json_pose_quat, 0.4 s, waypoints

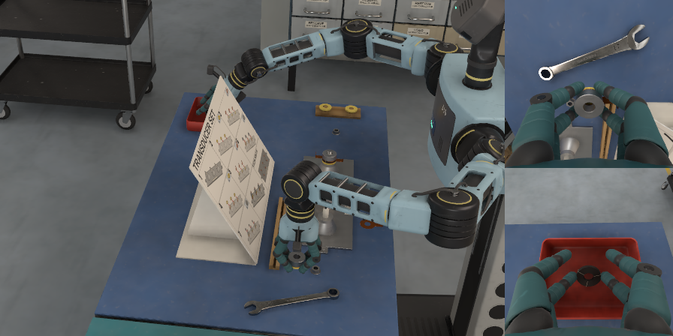R 722 -376 36, 65 -7 -76, -11 -99 0, 47, tips 18 -32 131, 19 31 131, -19 25 129, -19 -26 130. L 472 329 73, 0 0 -100, 99 -10 0, 12, tips 19 14 129, 19 -14 130, -19 -16 130, -19 16 130. Base. Camera 565 1517 1164, 1 -82 -58, -100 -2 2
{"right": {"position": [0.722, -0.376, 0.036], "rotation": [0.019, 0.936, -0.052, 0.348], "gripper": 0.047, "thumb": [0.018, -0.032, 0.131], "index": [0.019, 0.031, 0.131], "middle": [-0.019, 0.025, 0.129], "ring": [-0.019, -0.026, 0.130]}, "left": {"position": [0.472, 0.329, 0.073], "rotation": [0.001, -0.742, -0.671, -0.001], "gripper": 0.012, "thumb": [0.019, 0.014, 0.129], "index": [0.019, -0.014, 0.130], "middle": [-0.019, -0.016, 0.130], "ring": [-0.019, 0.016, 0.130]}, "base": [0.000, 0.000, 0.000]}

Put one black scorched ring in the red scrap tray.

{"right": {"position": [0.721, -0.376, 0.056], "thumb": [0.018, -0.031, 0.131], "index": [0.019, 0.032, 0.131], "middle": [-0.019, 0.028, 0.131], "ring": [-0.019, -0.027, 0.131]}, "left": {"gripper": 0.000, "thumb": [0.019, 0.010, 0.128], "index": [0.019, -0.005, 0.126], "middle": [-0.019, -0.006, 0.126], "ring": [-0.019, 0.005, 0.126]}}
